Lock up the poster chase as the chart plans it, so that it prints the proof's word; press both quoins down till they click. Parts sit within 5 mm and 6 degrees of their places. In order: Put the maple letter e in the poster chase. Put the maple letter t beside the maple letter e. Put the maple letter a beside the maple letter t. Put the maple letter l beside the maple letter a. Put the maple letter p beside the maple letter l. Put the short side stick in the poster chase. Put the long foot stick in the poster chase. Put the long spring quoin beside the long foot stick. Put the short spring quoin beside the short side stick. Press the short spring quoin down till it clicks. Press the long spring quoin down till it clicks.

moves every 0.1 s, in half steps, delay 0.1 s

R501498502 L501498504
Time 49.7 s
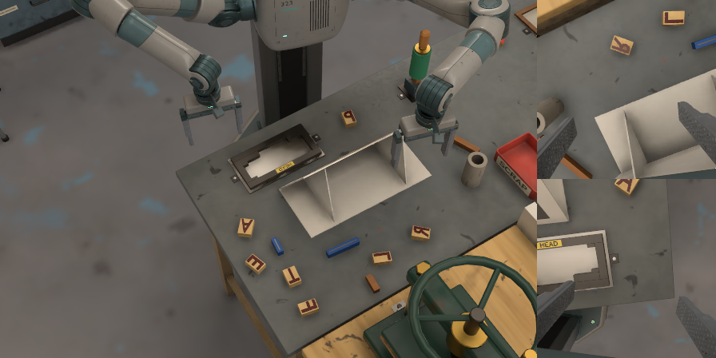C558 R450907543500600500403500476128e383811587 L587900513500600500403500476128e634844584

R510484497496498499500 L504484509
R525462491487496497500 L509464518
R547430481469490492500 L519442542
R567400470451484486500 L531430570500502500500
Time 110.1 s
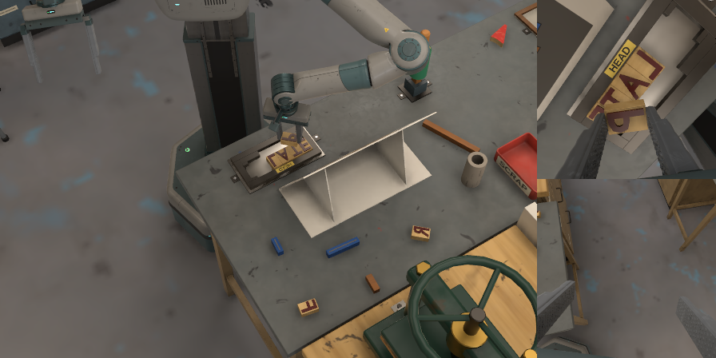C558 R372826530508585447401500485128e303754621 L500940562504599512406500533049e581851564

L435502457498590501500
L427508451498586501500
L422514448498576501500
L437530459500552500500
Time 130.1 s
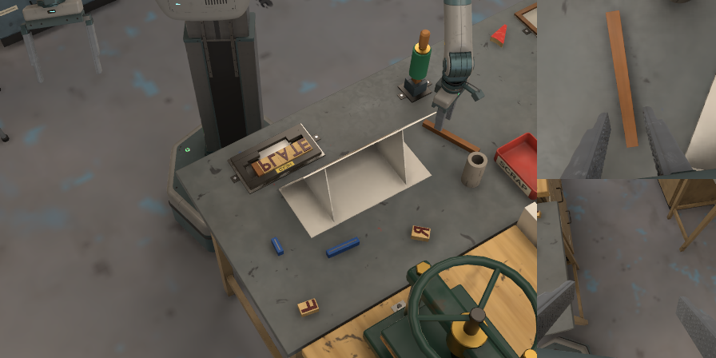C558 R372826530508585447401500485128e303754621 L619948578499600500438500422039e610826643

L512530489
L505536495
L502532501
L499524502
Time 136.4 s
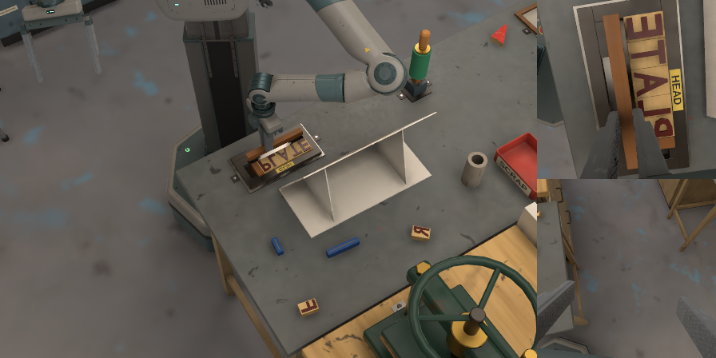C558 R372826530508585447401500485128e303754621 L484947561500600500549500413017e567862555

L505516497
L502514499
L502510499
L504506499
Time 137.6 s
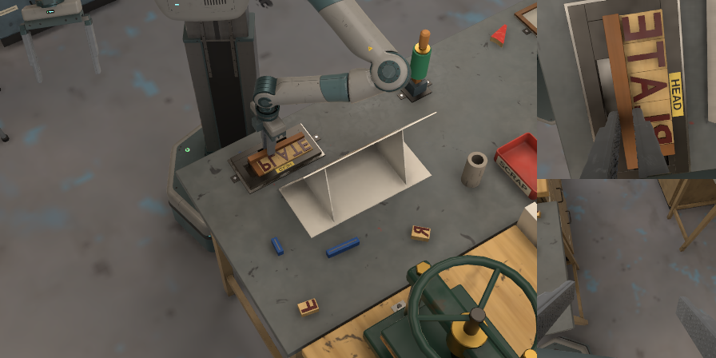C558 R371826530508585447401500485128e303754621 L486951561498600499549500413017e570863559

L503510503501500496500
L503510503
hold
hold
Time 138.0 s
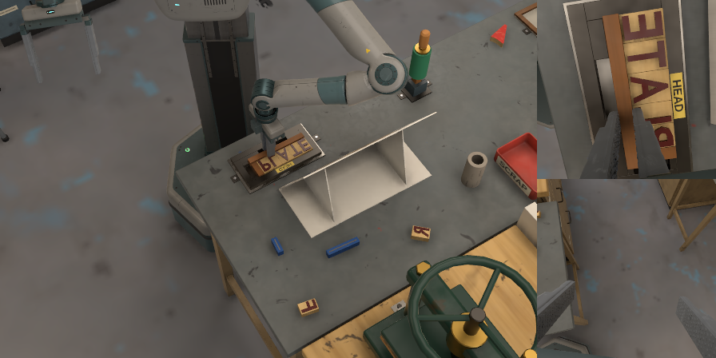C558 R371826530508585447401500485128e303754621 L485953561500600499549500413017e568865558

hold
hold
L505500503500500500510
L505500503500500500508
hold
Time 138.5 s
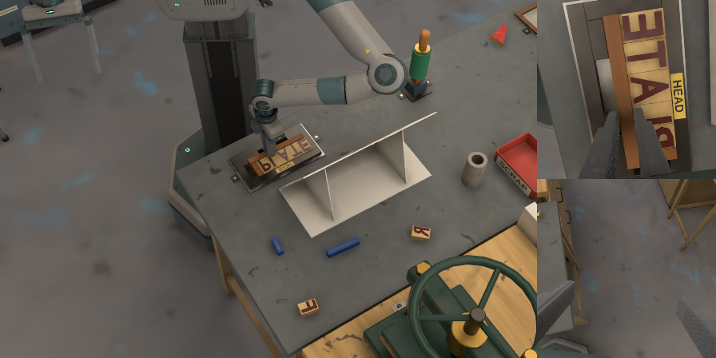C558 R371826530508585447401500485128e303754621 L486953561500600499549500413027e568865558

hold
L501494502
L501484502
L500466500
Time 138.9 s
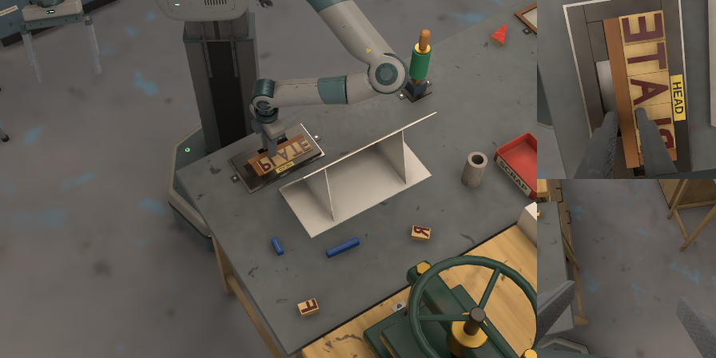C558 R372826530508585447401500485128e303754621 L486953561500600499549500413025e568865558

L503444495e502462485
L505422480
L512400460
L517386440502502499517
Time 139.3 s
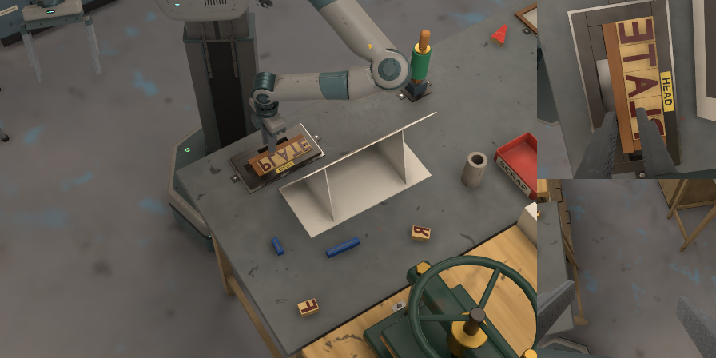C558 R372826530508585447401500485128e303754621 L486943559500600499549499413025e569859556

L520380427
L522378420e518404489
L524378417500502500500e517406493
L525378415
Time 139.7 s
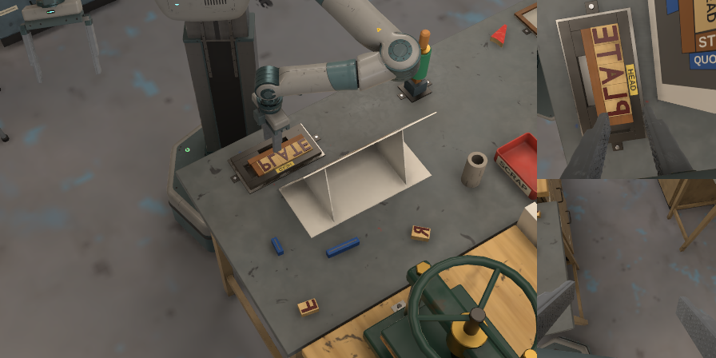C558 R372826530508585447401500485128e303754621 L490922545500600500549500413042e573844554

L523378415500502500500
L527380414
L532384411499504498500
L539394405
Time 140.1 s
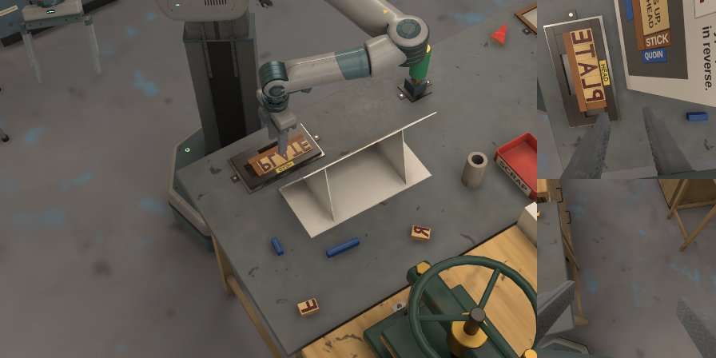C558 R372826530508585447401500485128e303754621 L495901530499600500548500412042e576830554

L550406398e503446503
Re500500494 L563424394500502500500
L579446392
L592472393498502501500
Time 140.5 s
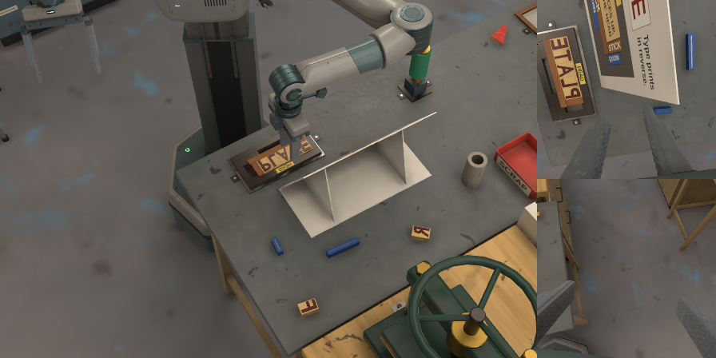C558 R372826530508585447401500485128e303755622 L504886512500600500546501411042e577820555

L601506397498502499500
L603534405498504499500
L601558411
L593582422
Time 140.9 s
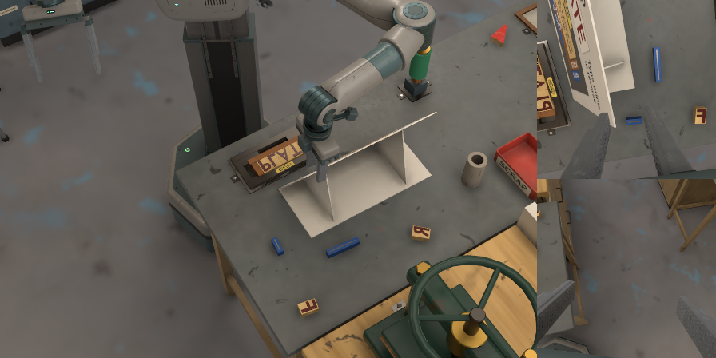C558 R372826530508585447401500485128e303755621 L521887494499600501544501410042e579819557

L580604434498502499500
L565622448
L548636463498504499500
L535646474
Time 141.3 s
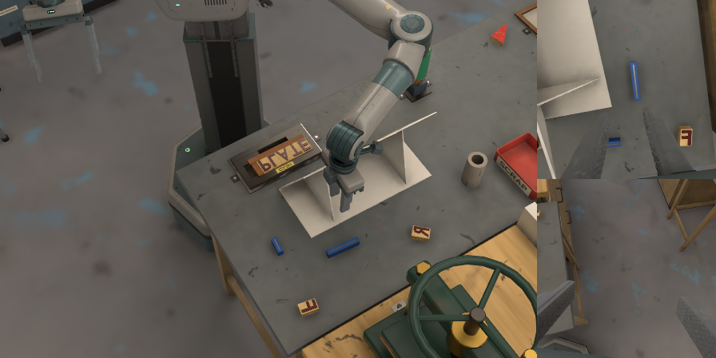C558 R372826530508585447401500485128e303755621 L534904482499600501543501410042e578827556

L521650486
L511650493
L502644499498502499500
L499626502
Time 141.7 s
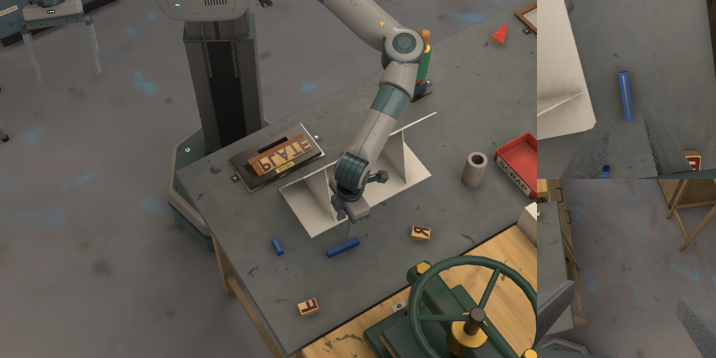C558 R372826530508585447401500485128e303755621 L538930479499600501542501409042e574839554

L497600505
L499568504498500499500
L499536504
hold
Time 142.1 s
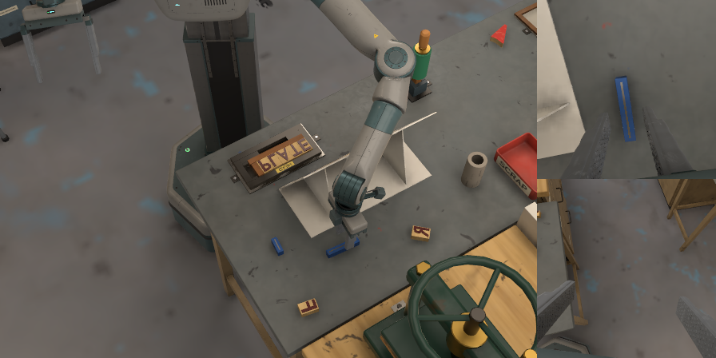C558 R372826530508585447401500485128e303755621 L538946479500600500541500409042e570849553

hold
hold
hold
L497508503500500500491e489500490
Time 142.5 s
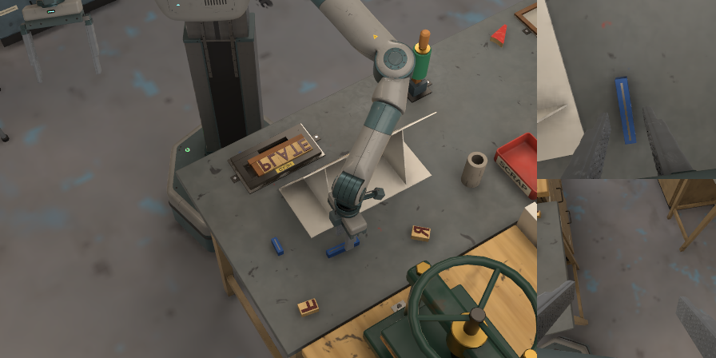C558 R372826531508585447401500485128e303755621 L538947479500600500542500409042e570850553

L494518502
L494530502
L496536501
L499534502
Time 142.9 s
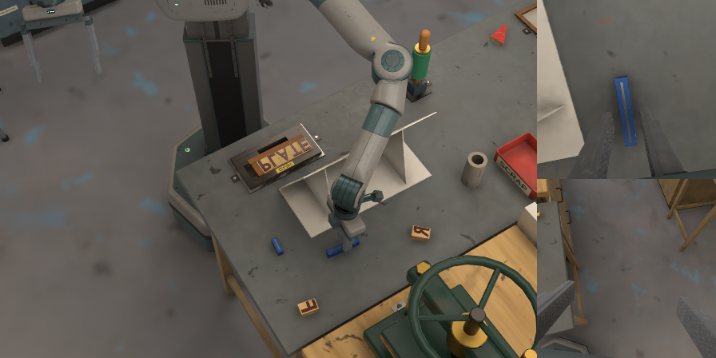C558 R372826530508585447401500485128e303754621 L537951479500600500542500409033e568850552

L501526502
hold
hold
hold
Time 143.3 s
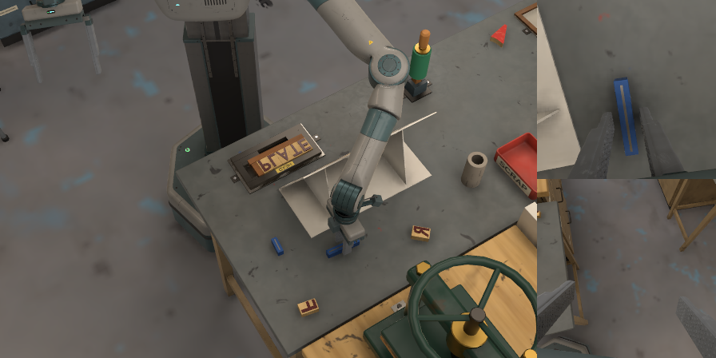C558 R372826530508585447401500485128e303754621 L537956479500600500542500409033e567853552

hold
L501498502500500500467
hold
hold
hold
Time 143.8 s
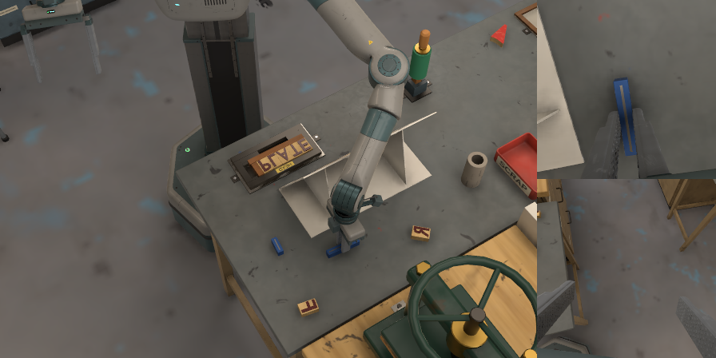C558 R372826530508585447401500485128e303754621 L537956479500600500542500409017e567853552

L499492502
L499482502
L501460502
L501436502
L501416502
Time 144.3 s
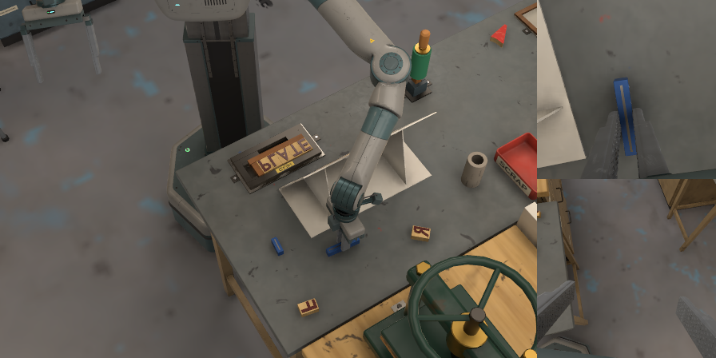C558 R372826530508585448401500485128e303754621 L537952479500600500542500409017e568852552

L499402502
L499390504
L501372502
L499356504
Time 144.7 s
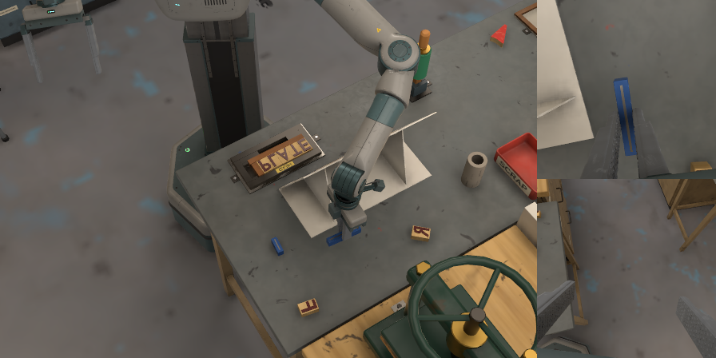C558 R372826530508585447401500485128e303754621 L537935479500600499542499409017e572844553

L498348509502498499500
L493346514
L491348521500496500500e517428508
L485350529
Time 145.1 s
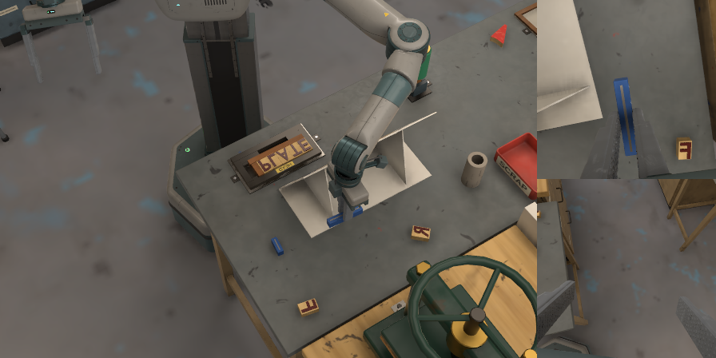C558 R372826530508585447401500485128e303754621 L537909480500600499542499409017e577833555

L481352538
L474356550502498501500
L467362562
L457384580502498499500
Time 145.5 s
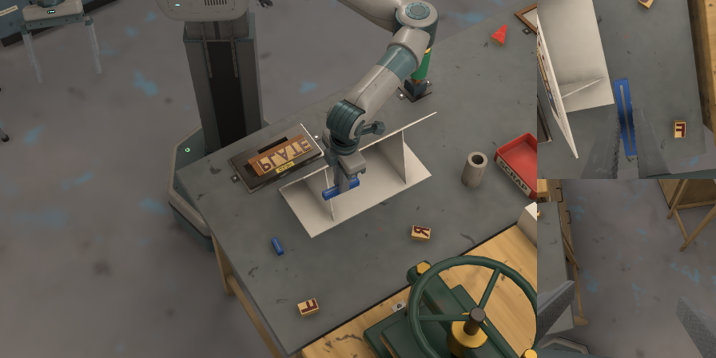C558 R372826530508585447401500485128e303755621 L533884487500600499544499410017e580821558

L446414601502498499500
L437458616502498499500e521478525
L435508623502496501500
L436550620
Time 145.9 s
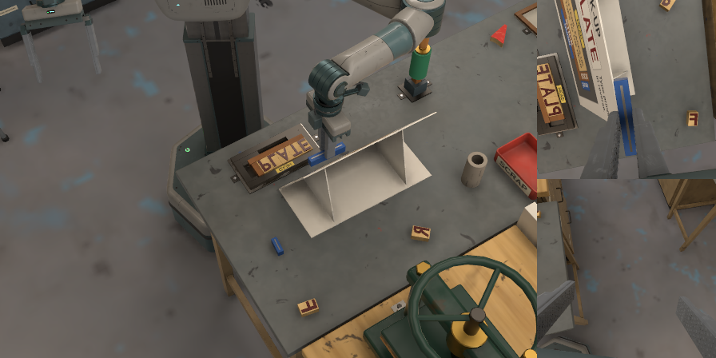C558 R372826530508585447401500485128e303755621 L524871504501600499545498411017e584814563

L441580613
L443596606502498501500
L445606599
L447608597502498501500e496546493
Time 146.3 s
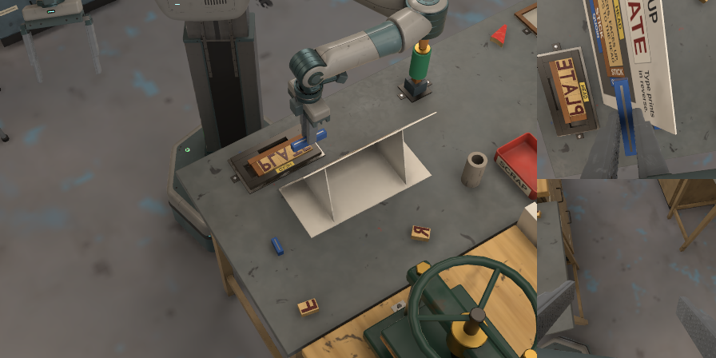C558 R372826530508585447401500485128e303754621 L513884522500600499546499411017e587818566

L449610596502498501500
L449608596501496502500
L449608596
L450608594
